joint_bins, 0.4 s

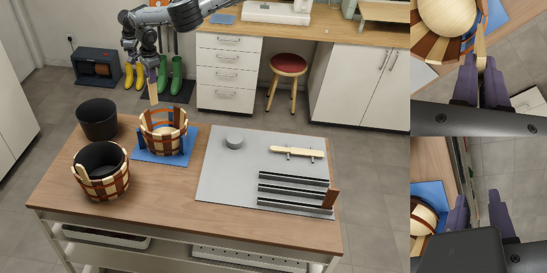R joints -18 -1 3 124 0 -106 43, 320 -260 280, 0 0 -100, -72 -70 0, 25. L joints 83 5 -110 97 -70 -9 -4, 371 -23 314, 0 0 -100, -10 -99 0, 10. Torso joints 757. Base. Camera 996 1061 1155, -47 -55 -69, -76 65 1

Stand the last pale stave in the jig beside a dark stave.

128 128 128 128 128 128 128 69 115 101 114 94 125 123 126 20 128 128 128 128
